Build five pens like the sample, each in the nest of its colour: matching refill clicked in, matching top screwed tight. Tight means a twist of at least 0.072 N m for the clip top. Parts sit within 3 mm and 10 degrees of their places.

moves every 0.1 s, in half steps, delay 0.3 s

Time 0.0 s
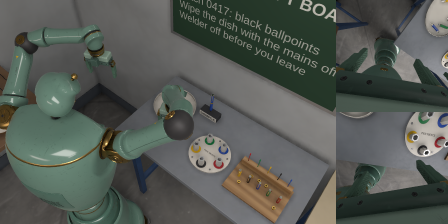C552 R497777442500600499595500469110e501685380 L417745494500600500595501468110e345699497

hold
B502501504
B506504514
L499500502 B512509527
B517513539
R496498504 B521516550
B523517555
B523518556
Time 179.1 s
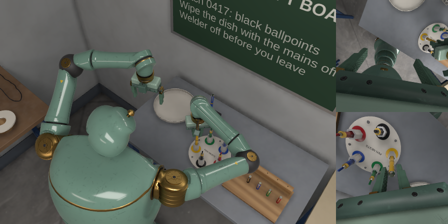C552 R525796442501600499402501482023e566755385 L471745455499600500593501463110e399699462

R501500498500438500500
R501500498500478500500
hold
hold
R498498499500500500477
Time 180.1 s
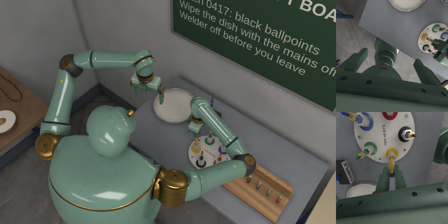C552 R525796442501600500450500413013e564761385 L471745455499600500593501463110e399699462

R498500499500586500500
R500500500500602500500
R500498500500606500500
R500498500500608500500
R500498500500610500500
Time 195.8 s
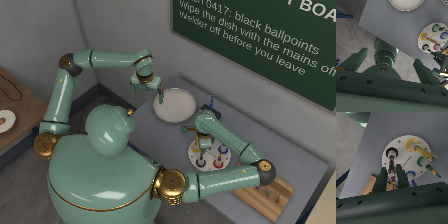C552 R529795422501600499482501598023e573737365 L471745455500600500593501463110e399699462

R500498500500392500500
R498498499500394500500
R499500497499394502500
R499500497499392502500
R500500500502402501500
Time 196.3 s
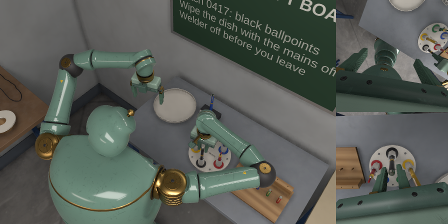C552 R529795422501600499408501540023e573740365 L471745455500600500593500463110e399699462

R500500500502438501500
R500500500500476500500
hold
R498498499500500500500
hold
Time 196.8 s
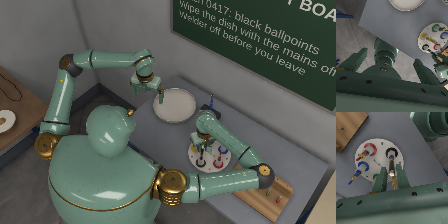C552 R529795422500600499406500465023e573743364 L471745455499600500593501463110e399699462

R499498497500500500478
R500500500
R500500500
hold
R500500500500524500500
R500500500500566500500
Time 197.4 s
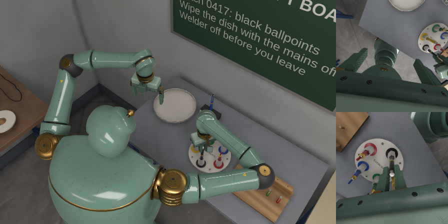C552 R529795422500600499407500464013e573743364 L471745455499600500593501463110e399699462

R498500499501596498500
R498500499501606498500
R500500500500606500500
R500500500500606500500
R500500500501606498500e500480500
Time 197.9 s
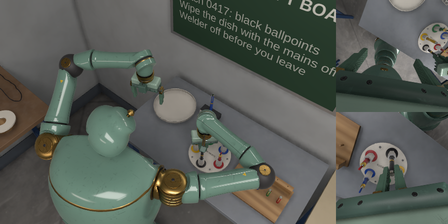C552 R529795422500600499400500504013e573742364 L471745455499600500593501463110e399699462

R498500499499606497500
R500500500498606499500
R500500500500608500500
R501500498500608500500
R499500497501606498500
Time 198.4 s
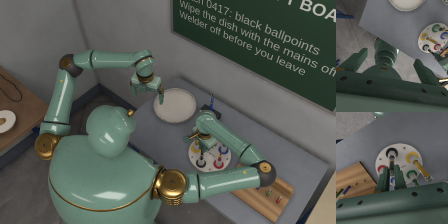C552 R529795422500600499448501585013e573738364 L471745455499600500593501463110e399699462

R498500499500606500500
R500500500498606499500
R500500500498608499500
R498500499500606500500
R499500497500604500500
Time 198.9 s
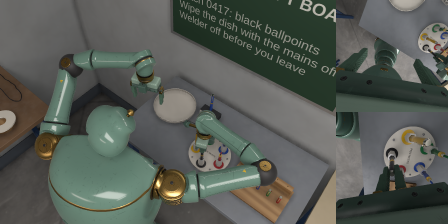C552 R529795422500600500542500591013e573735364 L471745455499600500593501463110e399699462

R501500498500606500500
R500500500500608500500e499480502
R498500499498606499500
R498500499498606499500
R500500500500606500500
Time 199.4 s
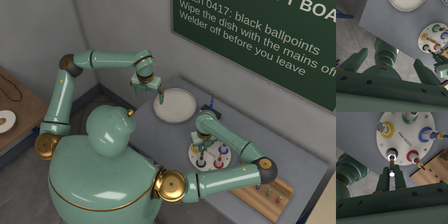C552 R529795422500600499599500515013e572732364 L471745455499600500593501463110e399699462

R501500498500606500500
R498500499500606500500
R498500499500582500500
R498500499500542500500
R498500499500512500500
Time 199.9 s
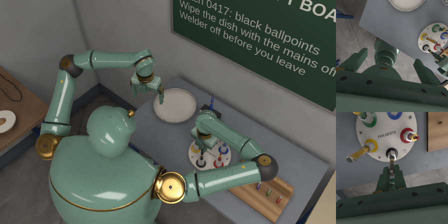C552 R529795422500600499568499426013e572728365 L471744455500600500593501463110e399699462

hold
hold
R500500500500500500510
hold
hold
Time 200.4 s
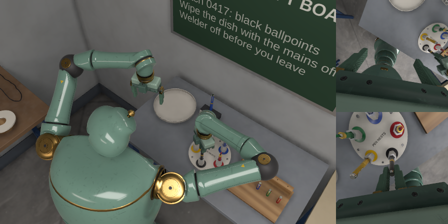C552 R529795422501600499536499407013e572727365 L471745455499600500593501463110e399699462

hold
R499498497499476502500
R499498497499434502500
R500500500500404500500
R500500500500396500500
R500500500500394500500
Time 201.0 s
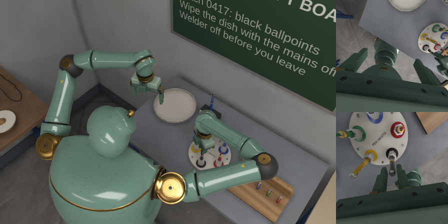C552 R529795422500600499542499409023e572727365 L471745455499600500593501463110e399699462

R498498499500392500500
R499498497500394500500
R501500498499394502500
R500500500499392502500
R500500500500394500500
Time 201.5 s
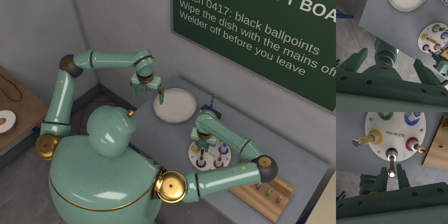C552 R529795422501600499598499480023e572731365 L471745455499600500593501463110e399699462

R498500499500394500500
R498500499500394500500e504506497
R500498500502394501500
R500498500500394500500
R500498500500394500500
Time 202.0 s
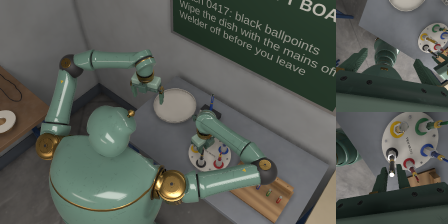C552 R529795422500600499571501570023e573735365 L471745455499600500593501463110e399699462

R499500497500394500500
R499500497500394500500
R500500500500394500500
R500500500499394502500
R500500500499394502500
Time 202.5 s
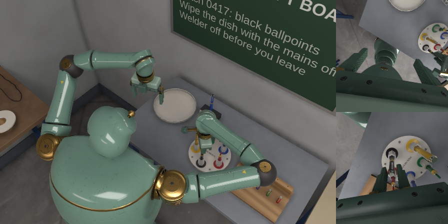C552 R529795422500600499481501598023e573738365 L471745455500600500593501463110e399700462

R498498499502394501500e499506497
R498498499502394501500
R498500499500394500500
R500502500500392500500
R500500500500394500500
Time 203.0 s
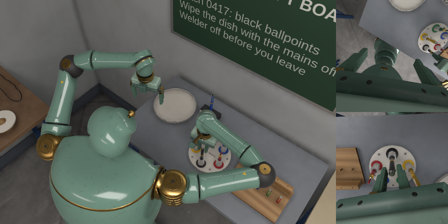C552 R529795422500600499408501539023e573741365 L471745455499600500593501463110e399700462

R501498498499394502500
R499498497499394502500
R498500499502394501500
R500500500502416501500
R500500500500458500500
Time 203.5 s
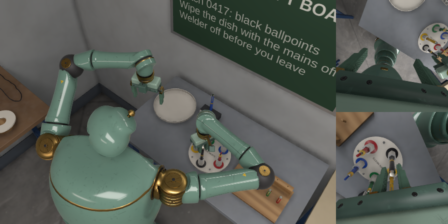C552 R529795422500600499416500445023e573745365 L471745455499600500593501463110e399700462

hold
hold
R501498498500500500478
hold
hold
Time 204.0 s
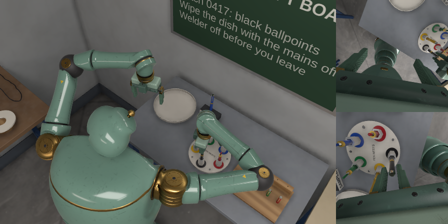C552 R529795422500600499460499409023e573747365 L471745455499600500593501463110e399700462

hold
R498498499500508500500
R498500499500544500500
R498500499500584500500
R498498499500602500500
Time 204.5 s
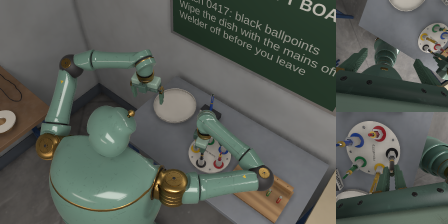C552 R529795422500600499460499408013e573747365 L471745455499600500593501463110e399700462

R498498499500608500500e500480500
R500498500500608500500
R500498500500606500500
R498500499500608500500
R498500499499606497500
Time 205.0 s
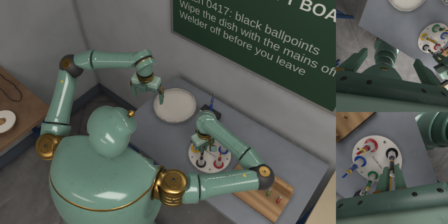C552 R529795422500600499410500457013e573744364 L471745455499600500593501463110e399699462

R500498500499604497500
R500498500500606500500
R500498500500606500500
R500500500501606498500
R498500499501608498500
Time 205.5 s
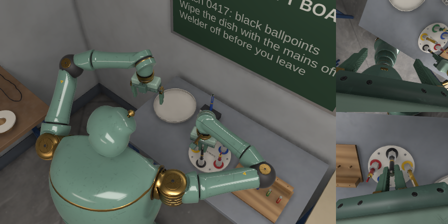C552 R529795422500600499414501551013e573741365 L471745455499600500593501463110e399699462

R498498499500606500500e500482500
R500498500500608500500
R500498500500608500500
R500498500500608500500
R498498499500606500500
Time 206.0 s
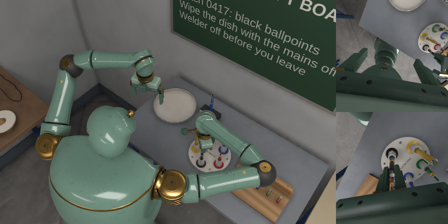C552 R529795422501600500494500600013e573737364 L471745455499600500593501463110e399700462

R498500499500606500500
R500500500500606500500
R500498500500606500500
R498498499500606500500
R498498499500606500500e496480503
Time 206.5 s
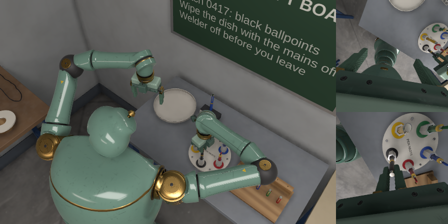C552 R529796422500600499580500560013e573734365 L471745455499600500593501463110e399700462

R498500499500606500500
R498498499500606500500
R498498499500608500500
R500500500500606500500
R499500497500598500500
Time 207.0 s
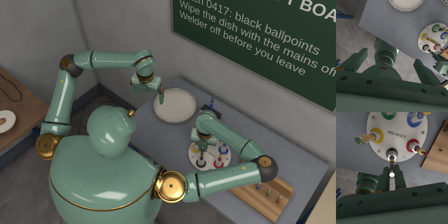C552 R529796422500600499595499468013e572730365 L471744455500600500593501463110e399699462

R499498497500562500500
hold
hold
R498498499500500500500
hold
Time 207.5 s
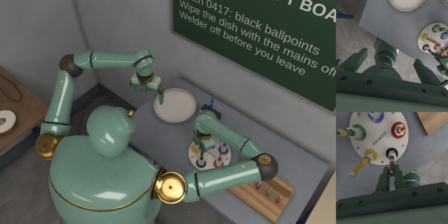C552 R529796422500600499537499407013e572727365 L471745455499600500593501463110e399699462

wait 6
R498498499500500500510
hold
hold
hold
R500500500500476500500
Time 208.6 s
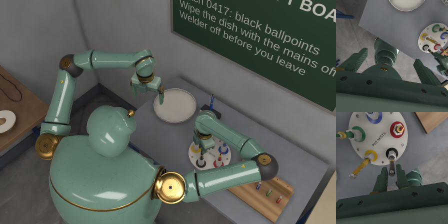C552 R529795422500600499536499407023e572727365 L471745455499600500593501463110e399699462

R500500500500434500500
R498500499499406502500
R499498497499396502500
R501498498500394500500
R500500500500392500500
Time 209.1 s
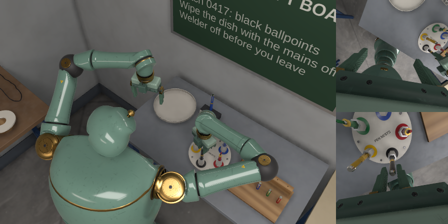C552 R529795422500600499563499422023e572728365 L471745455499600500593501463110e399699462

R498500499500394500500
R498500499500394500500e503506499
R498500499500392500500
R500498500500392500500
R500498500500392500500
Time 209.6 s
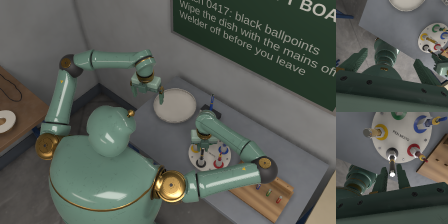C552 R529795422500600499600500508023e572732365 L471745455499600500593501463110e399699462

R501500498500396500500
R500500500500394500500
R500500500499394502500
R498500499499392502500
R499498497500394500500
